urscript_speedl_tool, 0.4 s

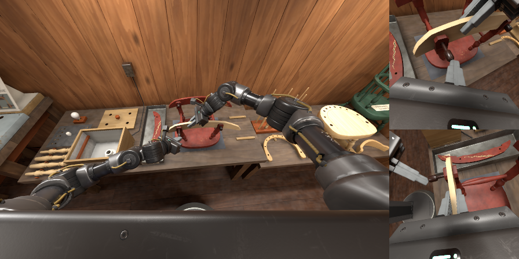R -27 577 460, -64 77 -5, -9 -1 100, 12. L -83 599 376, 40 62 68, 86 0 -50, 0. Base. Camera 827, 0 81 59, 100 0 0

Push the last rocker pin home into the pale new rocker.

speedl(in_tool([0.000, -0.002, 0.000, 0.00, 0.00, 0.00]), a=5) # right
rq_move(255) # right
speedl(in_tool([0.023, -0.026, 0.027, 0.00, 0.00, 0.00]), a=5) # left
rq_move(255) # left
set_base([0.000, 0.000, 0.000])
